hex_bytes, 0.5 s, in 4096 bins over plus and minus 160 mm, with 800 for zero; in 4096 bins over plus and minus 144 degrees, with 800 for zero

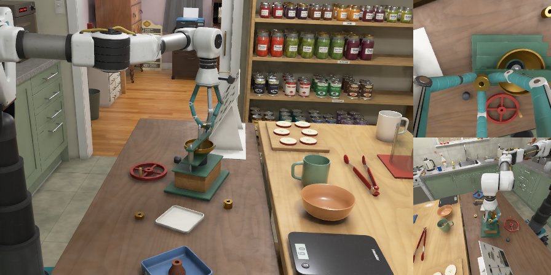R 15 512 1413, 1 100 -1, -76 0 -65, 21, tips 0 -17 199, 13 9 197, -15 8 199. Base. Camera 700, 1 37 93, 100 -3 0

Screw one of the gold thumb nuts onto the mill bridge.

7FB8017CB8007FC800F738008008008127F8811800800800800800800
